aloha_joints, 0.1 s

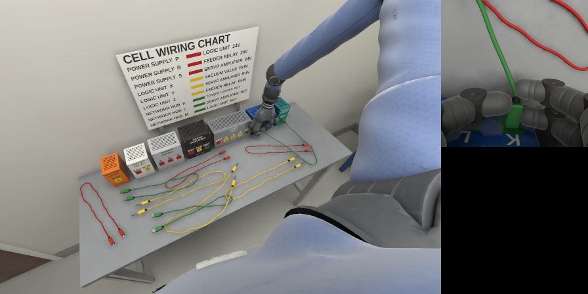R joints -66 131 16 97 -32 15 38, 677 -555 44, -4 9 -100, -9 99 9, 4, tips 0 -14 157, 15 9 161, -15 15 160. Torso joints 839. Base. Head -26 52. Camera 124 -42 828, 56 -27 -79, -44 -90 0
[-1.147, 2.290, 0.276, 1.691, -0.554, 0.259, 0.657, 0.02, 0.000, -0.014, 0.157, 0.015, 0.009, 0.161, -0.015, 0.015, 0.160, 0.839, 0.000, 0.000, 0.000, -0.451, 0.899]

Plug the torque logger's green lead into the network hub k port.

[-1.150, 2.294, 0.277, 1.688, -0.557, 0.263, 0.661, 0.00, 0.000, -0.015, 0.157, 0.015, 0.013, 0.159, -0.015, 0.014, 0.159, 0.839, 0.000, 0.000, -0.001, -0.452, 0.899]
